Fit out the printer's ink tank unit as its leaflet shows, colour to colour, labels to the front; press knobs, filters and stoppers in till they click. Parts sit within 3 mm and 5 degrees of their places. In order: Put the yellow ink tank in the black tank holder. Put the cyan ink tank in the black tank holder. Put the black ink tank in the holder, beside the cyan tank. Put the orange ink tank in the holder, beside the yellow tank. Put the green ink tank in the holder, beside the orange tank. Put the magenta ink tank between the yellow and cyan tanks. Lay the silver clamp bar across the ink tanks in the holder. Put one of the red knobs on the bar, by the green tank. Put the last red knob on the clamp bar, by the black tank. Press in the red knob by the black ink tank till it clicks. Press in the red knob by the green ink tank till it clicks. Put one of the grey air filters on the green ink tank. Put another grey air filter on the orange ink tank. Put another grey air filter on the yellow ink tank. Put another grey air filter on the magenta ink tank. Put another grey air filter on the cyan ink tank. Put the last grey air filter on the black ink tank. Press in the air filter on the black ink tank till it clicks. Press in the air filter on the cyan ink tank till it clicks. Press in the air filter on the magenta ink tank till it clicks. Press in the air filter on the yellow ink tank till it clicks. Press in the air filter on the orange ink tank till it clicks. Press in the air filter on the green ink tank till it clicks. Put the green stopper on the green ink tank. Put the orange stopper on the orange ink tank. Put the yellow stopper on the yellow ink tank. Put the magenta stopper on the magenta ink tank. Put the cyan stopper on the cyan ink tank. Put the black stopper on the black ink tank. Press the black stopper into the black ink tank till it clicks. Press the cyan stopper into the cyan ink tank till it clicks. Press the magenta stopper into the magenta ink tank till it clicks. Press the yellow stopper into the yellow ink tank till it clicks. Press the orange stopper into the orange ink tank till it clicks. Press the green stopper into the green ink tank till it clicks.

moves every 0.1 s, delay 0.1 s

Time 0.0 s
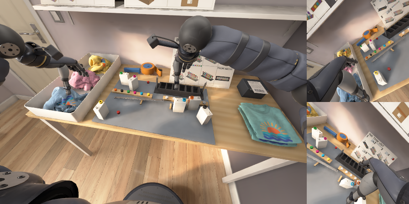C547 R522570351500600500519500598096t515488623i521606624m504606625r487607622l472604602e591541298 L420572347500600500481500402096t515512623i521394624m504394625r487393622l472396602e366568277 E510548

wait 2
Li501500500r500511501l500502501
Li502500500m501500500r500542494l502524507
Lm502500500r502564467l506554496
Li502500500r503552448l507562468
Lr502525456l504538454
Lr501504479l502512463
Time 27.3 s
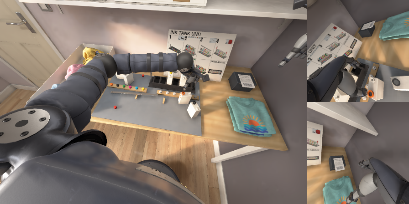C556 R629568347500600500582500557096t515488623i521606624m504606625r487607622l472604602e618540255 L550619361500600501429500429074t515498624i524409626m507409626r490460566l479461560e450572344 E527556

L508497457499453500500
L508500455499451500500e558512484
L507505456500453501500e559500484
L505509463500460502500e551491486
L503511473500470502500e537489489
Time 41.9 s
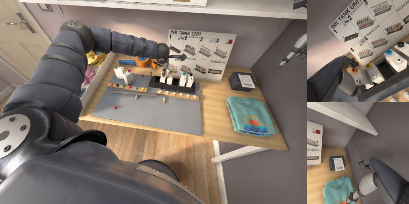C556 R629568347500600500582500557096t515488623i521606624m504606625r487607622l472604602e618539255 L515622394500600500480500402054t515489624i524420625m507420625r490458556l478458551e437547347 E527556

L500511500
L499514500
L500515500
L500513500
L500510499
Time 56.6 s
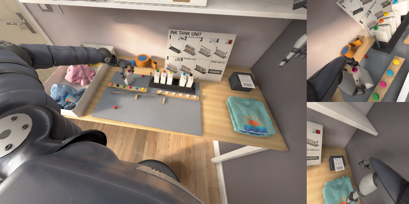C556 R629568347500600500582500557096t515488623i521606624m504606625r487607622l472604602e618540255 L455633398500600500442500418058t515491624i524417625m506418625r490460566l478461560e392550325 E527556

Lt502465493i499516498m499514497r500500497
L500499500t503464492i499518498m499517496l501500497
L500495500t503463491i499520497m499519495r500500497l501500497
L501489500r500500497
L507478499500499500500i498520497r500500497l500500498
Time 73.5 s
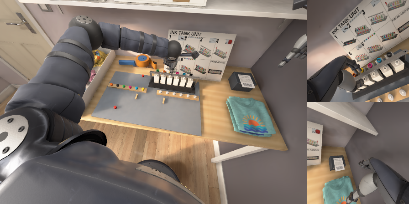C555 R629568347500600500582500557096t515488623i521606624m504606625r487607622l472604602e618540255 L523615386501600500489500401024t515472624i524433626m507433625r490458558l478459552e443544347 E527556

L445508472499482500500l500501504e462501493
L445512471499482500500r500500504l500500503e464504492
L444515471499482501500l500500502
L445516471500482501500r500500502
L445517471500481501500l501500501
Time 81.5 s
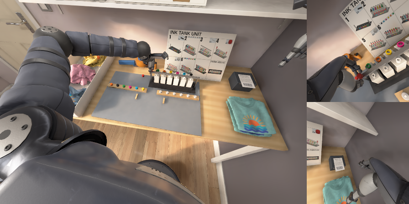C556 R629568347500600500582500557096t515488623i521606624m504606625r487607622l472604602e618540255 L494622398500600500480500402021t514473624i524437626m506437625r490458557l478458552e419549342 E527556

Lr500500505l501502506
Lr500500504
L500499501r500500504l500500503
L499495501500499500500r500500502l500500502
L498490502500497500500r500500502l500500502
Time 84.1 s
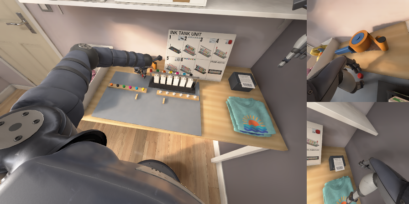C556 R629568347500600500582500557096t515488623i521606624m504606625r487607622l472604602e618540255 L479648413499600500547500412029t515475624i524431626m506431625r490460566l478461560e434563345 E527556

hold
L500500500500500500500
hold
hold
Lt500496500i500505500m500504500
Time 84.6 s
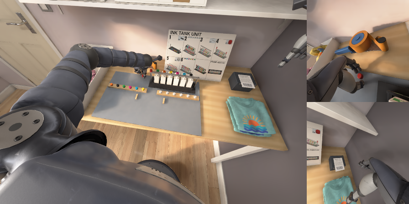C556 R629568347500600500582500557096t515488623i521606624m504606625r487607622l472604602e618540255 L479648413500600500547500412029t515475624i524431626m506431625r490460566l478461560e434563345 E527556

Lt500495500i500506500
Li500506500m500504500
Lt500496500i500506500m500504500
Lt500496500i500506500m500504500
Li500506499m500504500
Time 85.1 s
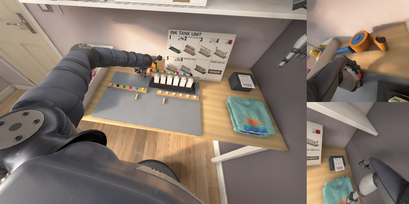C556 R629568347500600500582500557096t515488623i521606624m504606625r487607622l472604602e618540255 L479648413500600500547500412017t515469624i524439626m506437625r490460566l478461560e434563345 E527556

Lt500496500i500507499m500505500
Lt500501500i499501499
Lm500505500
Lt500496499i499503499m500501500
Lt501490498i499505499m500501499r500500499l501499498
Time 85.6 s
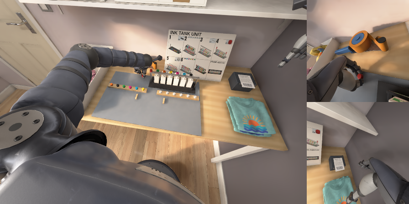C556 R629568347500600500582500557096t515488623i521606624m504606625r487607622l472604602e618540255 L479648413500600500547500412013t515470625i524441625m507443625r490460566l478461560e434563345 E527556

Lt501488497i499506499r500500497
Lm500502498l501499497
L500496500m499503498r500500497
L502491499t501491498i499506498r500500497l501500498
L507479498500502500500r500500497l500500498e496486501
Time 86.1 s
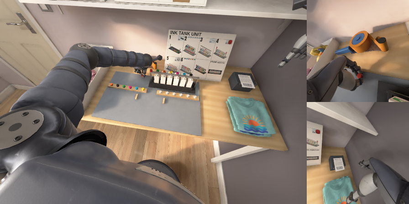C556 R629568347500600500582500557096t515488623i521606624m504606625r487607622l472604602e618540255 L479647413500600500548500412011t514467624i524442626m506441625r490460563l479460557e434563345 E527556

L513467496500503500500e498481503
L520456493500504500500r500500497l500500498e497479502
L527452490500506500500e500479502
L535458488499508500500t502491497r500499497l500499498e509479503
L543468486499510500500t502490497i499507498m500504499l500499498
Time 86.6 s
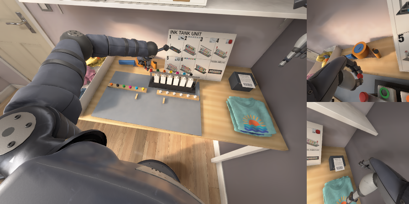C555 R629567348500600500582500557096t515488623i521606624m504606625r487607622l472604602e618539255 L489626410500600501540501409010t514467625i524442626m506441625r490460559l479460554e433553346 E527556

L552480484500512500500t502489497l500499498
L557490482500513500500r500499499
L559495480500513500500l500499499e535497503
L559497480500513500500e539497501
L559497480500513500500r499499499e539500499
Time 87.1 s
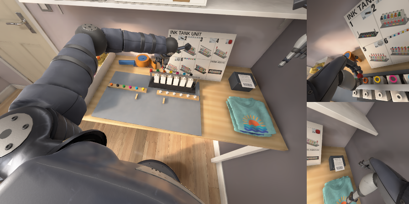C556 R629568347500600500582500557096t515488623i521606624m504606625r487607622l472604602e618539255 L517619400500600500519500402010t514467624i525442626m506442625r490458557l478459551e446549347 E527556

L559497480500513500500e541502497
L559498480500514500500e542504495
L559498481500514499500e542503493
L558498481500513499500t503489497i498508497m500505498r500499500
L555497482500512500500
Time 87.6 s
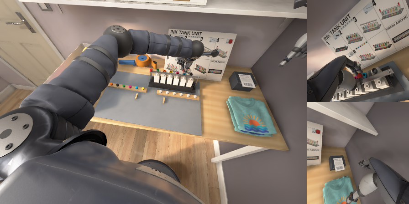C556 R629567347500600500582500557096t515488623i521606624m504606625r487607622l472604602e618539255 L549616389500600500494500400010t514467624i525442626m506442625r490458556l478458551e468549345 E527556

L546500484500510500500
L533503488501508499500m500504498
L518504494501505499500
L507505498
hold
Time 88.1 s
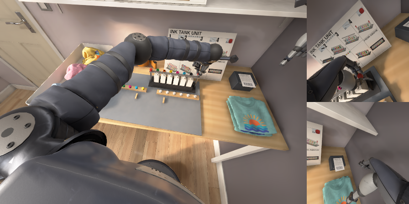C555 R629567348500600500582500557096t515488623i521606624m504606625r487607622l472604602e618539255 L567617383500600500480500402010t515467624i525443626m506442625r490457556l478458551e484552339 E527556

hold
hold
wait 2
L499500501
L499501501
L500503501
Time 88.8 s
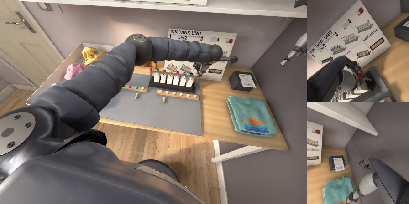C556 R629567347500600500582500557096t515488623i521606624m504606625r487607622l472604602e618539255 L567618383500600500480500402010t515467624i525443626m506442625r490457556l478458551e485553339 E527556

L500505500
L500505500
L500505500
hold
hold
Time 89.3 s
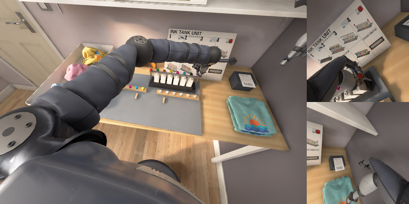C555 R629567347500600500582500557096t515488623i521606624m504606625r487607622l472604602e618539255 L567620383500600500480500402010t515467625i525443626m506442625r490457556l478458551e485554339 E527556

hold
L499501500
L499502500t501491497i498506498m500502499
Lt500497499i499502499m500501499
L500501500t500501500i500499500m500499500
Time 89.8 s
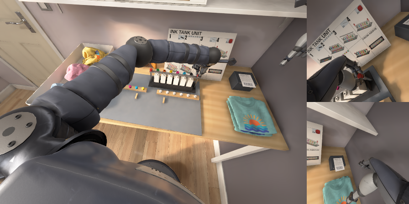C555 R629567347500600500582500557096t515488623i521606624m504606625r487607622l472604602e618539255 L567621383500600500480500402010t514468624i525443626m506442625r490457556l478458551e485555339 E527556

Lt500502500i500498500m500498500
Lt500503500i500497500m500496500
Lt500504500i500496500m500495500
Lt501506500i500491500m500493501r500502503l501502502
Lt501504500r500503504l500501503
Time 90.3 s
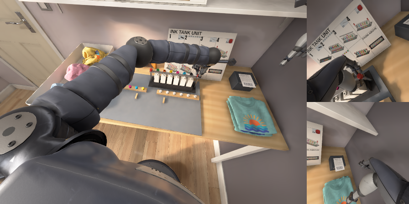C556 R629567347500600500582500557096t515488623i521606624m504606625r487607622l472604602e618539255 L567621383500600500480500402019t514472625i525438626m506437625r490457556l478458551e485555339 E527556

Lt501502500i499495500r500501505l501502506
Lm500498500r500501503
L500498500r500500502l500500503
L500493500t500499500r500500502l500500502
L500487500r500500502l500500502
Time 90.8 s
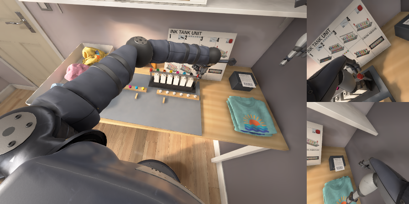C556 R629567347500600500582500557096t515488623i521606624m504606625r487607622l472604602e618539255 L567620383500600500480500402028t515475625i524432626m506432625r490460562l478460557e485555339 E527556

L499484500r500500502
L499485500r500500502
L500490500r500500502
Lr500500502
hold
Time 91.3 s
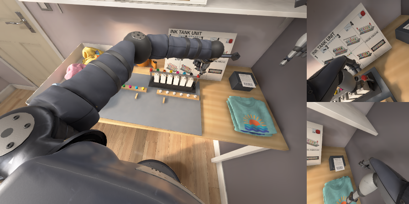C556 R629567347500600500582500557096t515488623i521606624m504606625r487607622l472604602e618539255 L567614383500600500480500402027t515474625i524432626m506432625r490460565l478461559e484551339 E527556

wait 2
Lt515494500i501488501m500495502r500500501
Lt539476492i503461496m501474504r500500517l501501506
Lt550457477i503444486m500442496r496474548l497492530
Lt536443461i501444475m499430482r492422546l487459544
Lt503442455i500464477m498442473r493402516l478425524
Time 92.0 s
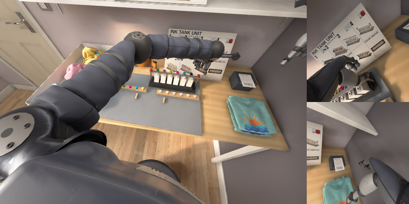C556 R629567347500600500582500557096t515488623i521606624m504606625r487607622l472604602e618539255 L567614383500600500480500402039t553454618i526396623m507405630r490459587l480461569e484551339 E527556

Lt488460468i500482485r497425488l483427497
Lt491483486i500495496m499493493r500468482l493461487
Lt496499501i496511510m499507506r500490491l499487491
Lt498516511i491540525m499543521r501519512l501504503
Lt488530514i491570526m500588505r503566515l506537514
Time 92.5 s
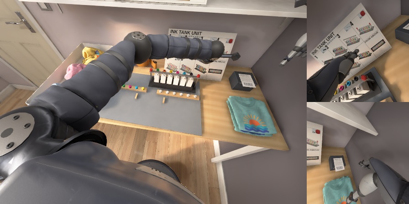C556 R629567347500600500582500557096t515488623i521606624m504606625r487607622l472604602e618539255 L567614383500600500480500402026t559398575i526362603m505351607r483360602l459383591e484551339 E527556

Lt477542507i496577513m502594469r506595484l516572497
Lt469543495i499551502m502561450r506575450l517569468
Lt477531495i500522497m502521462l507541460
Lt487515496i500505499l505510471
Lt493506499i500504499m500501496
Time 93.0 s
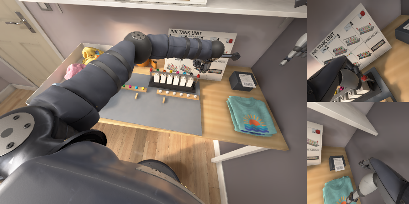C556 R629567347500600500582500557096t515488623i521606624m504606625r487607622l472604602e618539255 L567614383500600500480500402000t526453583i517447626m506456577r490460569l476462567e484551339 E527556

Lt497501498i500504499l501500495
L499501498505500497500t498502499r500500499
L498502496511500494500t499501498i500503499
L496504493517500492500e484497506
L495505492519500490500
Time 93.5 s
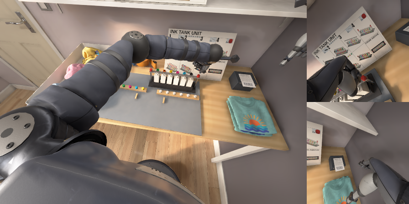C556 R629567347500600500582500557096t515488623i521606624m504606625r487607622l472604602e618539255 L567614383504600508480509402000t522455581i517451625m506456574r490460566l478462559e481551341 E527556

L497506494514500492500
L499508497506500496500
L500506500502500499500
L500507500
L500509499
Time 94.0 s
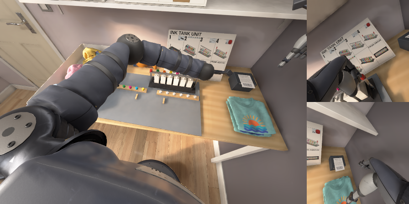C556 R629568347500600500582500557096t515488623i521606624m504606625r487607622l472604602e618540255 L566619381515595528482530406000t521456580i517452625m506456574r490460566l478462559e477555342 E527556

L500511499
L499513499
L499516500
hold
L499515501
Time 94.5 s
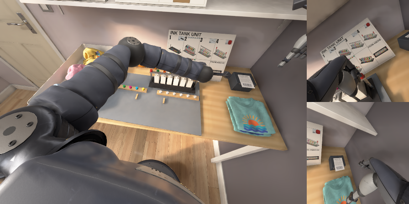C555 R629568348500600501582499557096t515488623i521606624m504606625r487607622l472604602e618540256 L567620382516594529483532407000t521456580i517451625m506456574r490460566l478462559e478557343 E527556

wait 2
L498508501
L495501502
L481494505
L465488508i500502499
L452485509i500501500e453485512
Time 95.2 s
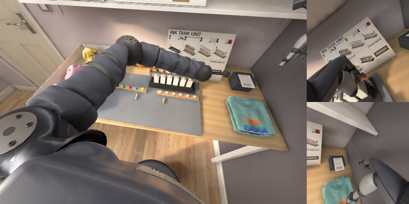C556 R629568347500600500582500557096t515488623i521606624m504606625r487607622l472604602e617540255 L563620381515595528482530406000t521456580i517452625m506456574r490460566l478462559e474555343 E527556

L445488509e449483510
L444491510i500499500e446486507
L445492511i500499500e445491502
L445496511e447494498
L444500511i500502500e446496494
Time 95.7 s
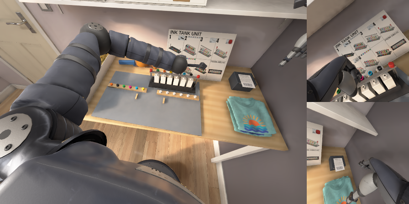C556 R629568348500600500582500557096t515488623i521606624m504606625r487607622l472604602e618539255 L536613387515595528482530406000t521456580i517453624m506456574r490460566l478462559e447549348 E527556

L443504510e449499491
L443506510i500502500e448500487
L445507511i500499501e451501485
L447507510e455502483
L459507508e467502486
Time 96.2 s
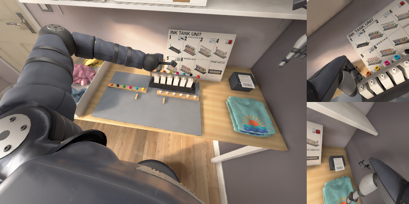C556 R629568347500600500582500557096t515488623i521606624m504606625r487607622l472604602e618540255 L503616394515595528482530406000t521456580i517453624m506456574r490460566l478462559e415549341 E527556

L473507505e479502490
L488507502e490501495
L497507501e498501499
L500509500
L500512500
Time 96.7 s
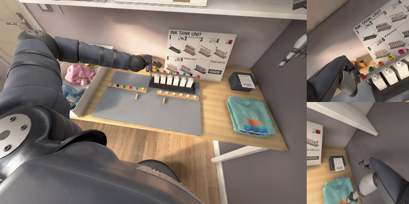C556 R629568347500600500582500557096t515488623i521606624m504606625r487607622l472604602e618540255 L493619396515595528482530406000t521456580i517452624m506456574r490460566l478462559e410549338 E527556

L499513499i500499500
L499516499
Li499499501
Li499497501
Li500502500
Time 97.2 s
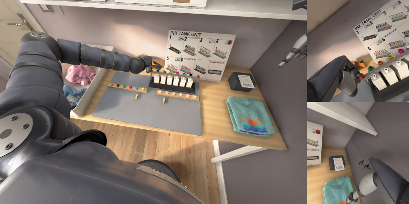C555 R629568348500600501582499557096t515488623i521606624m504606625r487607622l472604602e618540256 L494620397516594530482532407000t521456580i517451625m506456574r490460566l478462559e410551339 E527556

Li499498501
L499513501i500499500
L499503501i500502499
L500492501497500501500
L500488502495500502500
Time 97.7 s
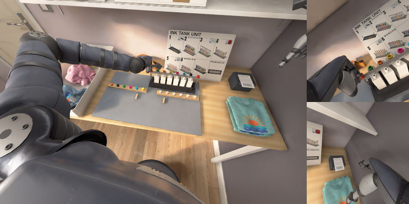C556 R629568347500600500582500557096t515488623i521606624m504606625r487607622l472604602e618540255 L493619396515595527482530406000t521456580i517452624m506456574r490460566l478462559e410550338 E527556

L501489501492499504500i500503499
L501492501487499507500i500501500e513481506
L502492503483499509500
L503493503485500508500i500498501
L502496501489500506500
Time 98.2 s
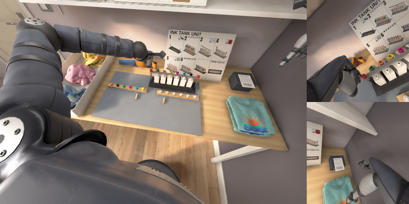C556 R629568347500600500582500557096t515488623i521606624m504606625r487607622l472604602e618539255 L493615396503600505481506402000t521456580i517453624m506456574r490460566l478462559e416541341 E527556

L500497500494500503500
hold
hold
hold
hold
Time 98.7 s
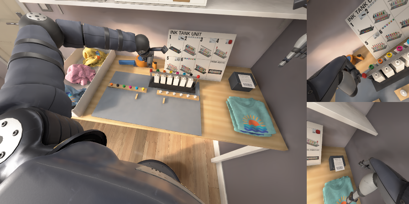C555 R629568348500600500582500557096t515488623i521606624m504606625r487607622l472604602e618540255 L493614396500600500481500402000t521456580i518452625m506456574r490460566l478462559e417540341 E527556

Lt499500508i499491502m500500504
Lt498508529i500473504m499497521
Lt495533542i502460503m499475542
Lt495551534i505451498m500451544l501499500
Lt496546516i505464496m501442528
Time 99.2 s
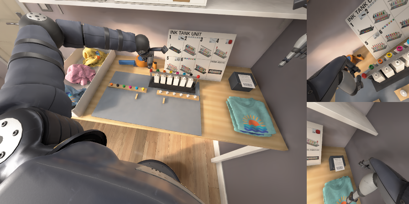C556 R629568347500600500582500557096t515488623i521606624m504606625r487607622l472604602e618540255 L493614396501600500481500402042t517483622i519418629m505435616r490460566l478462559e417540341 E527556

Lt498528501i505477496m501463509
L500500500t499511498i503489497m501481501
hold
Lt500502499
hold
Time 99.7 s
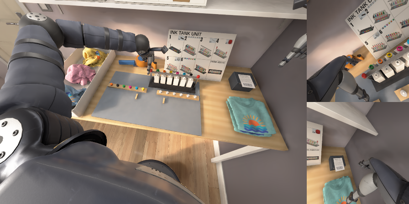C556 R629568347500600500582500557096t515488623i521606624m504606625r487607622l472604602e618540255 L493614396501600500481500402096t515511623i524394624m506394626r490460566l479461559e417540341 E527556

L502501497500498501500
L504502494500496501500t500492501i500504501m500503499
L508502488500493500500t500483501i500512501m500511499
L511503484500490500500t500483502i500513501m500511500
L513504481500488500500t500486500i500511500m500512500
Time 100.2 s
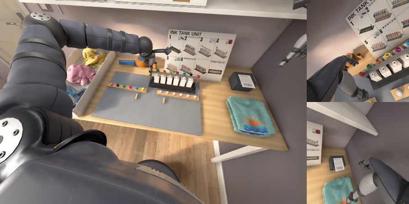C556 R629568347500600500582500557096t515488623i521606624m504606625r487607622l472604602e618540255 L496615392500600500491500400078t515498624i524405626m506403625r490460566l479461559e421540342 E527556

L515505480500488500500t500486500i500511500m500512500e521499507
L514505480500488500500t500487500i500511500m500512500e523499507
L514506479500488500500t500486500i500511500m500512500e521501506
L514508480500487500500t500490500i500511500m500512500e523505506
L514508480499488500500t500497500i500512500m500512500e523504505
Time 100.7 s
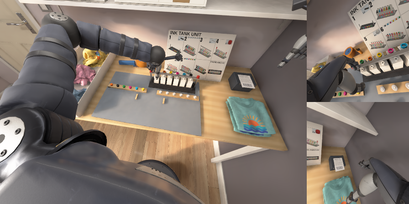C555 R629568347500600500582500557096t515488623i521606624m504606625r487607622l472604602e618540255 L504619381500600501514501401042t515478625i524422626m506421625r490460566l479461559e432541346 E527556

L513509482499489500500t500498500i500506500m500505500
L512511483500490501500t500498500i500505500m500505500
L509515486500491501500t500496499i500503499m500502499
L507517490500494500500t501483496i499510498m500509498r500500498l500500498
L504518495500497500500t500496499i500503499m500502499r501500500l501500500
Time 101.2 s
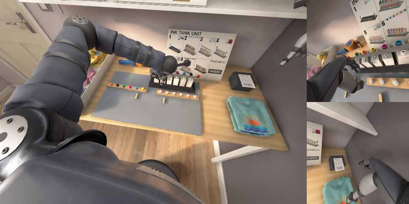C555 R629567348500600500582500557096t515488623i521606624m504606625r487607622l472604602e618539255 L509624373500600500530500405029t515474624i524431625m506430625r490460566l479461559e441544347 E527556

L501519498t501489497i499506499m500506499r500500498l501500499
L500521499t499509502i501496501m500497501r500500501l500500501
L500520500l500500501e504510500
L500520500e504509500
L500520500t500504501e506508500
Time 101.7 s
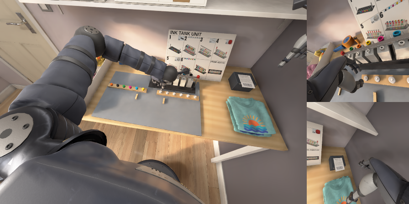C556 R629569347500600500582500557096t515488623i521606624m504606625r487607622l472604602e618540255 L510635372500600500531500405026t515473624i524433625m506432625r490460566l479461559e445551347 E527556

L499521499
L500519500
L499516500
L500510500
hold
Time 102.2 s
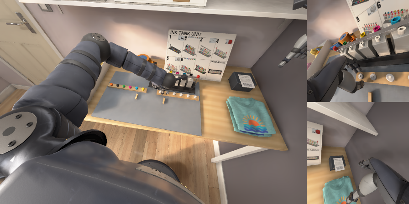C556 R629568347500600500582500557096t515488623i521606624m504606625r487607622l472604602e618540255 L510645372500600500531500405029t515476625i524432625m506431625r490460566l479461560e448556347 E527556

L500501500
hold
Lm500500501
Lt500494500i500504500m500503501
Li500505500m500504501
Lt500494500m500505500
Lt500495500i500505500m500506500
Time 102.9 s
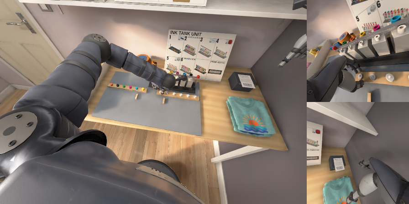C555 R629568348500600500582500557096t515488623i521606624m504606625r487607622l472604602e618540255 L510645372500600500531501405023t515472625i524435625m506433626r490460566l479461560e448556347 E527556

Lt500495500i500505500m500505500
Lt500497500i500505500m500505500
Lt500500499i499505500m500505500
Li499500500m500505500
Lm500505500
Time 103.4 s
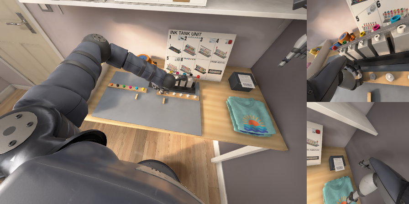C555 R629568348500600500582500557096t515488623i521606624m504606625r487607622l472604602e618540255 L510645372500600500531500405013t514469625i524440626m506441625r490460566l479461560e448556347 E527556

Lt501496499i500503499m500500499
Lt501491498i500506499m500501499r500500499l500500499
Lt501487497i499508498m500502498r500500497l501500497
L500500500m500504498
L500497500t502488497i498508497r500500497
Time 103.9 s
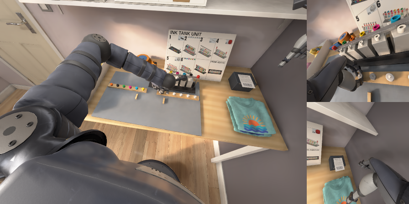C555 R629568348500600500582500557096t515488623i521606624m504606625r487607622l472604602e618540255 L510645372500600500531500405012t515468624i525440626m506442625r490460565l479461558e448556347 E527556

L500492500t502490497m500503499r500500497l501500497
L499481502500502500500t501492498i498507498
L498469505500504499500r500500497e489479501
L495459512500509499500i499505498r500500497l500500498
L493454519500516500500
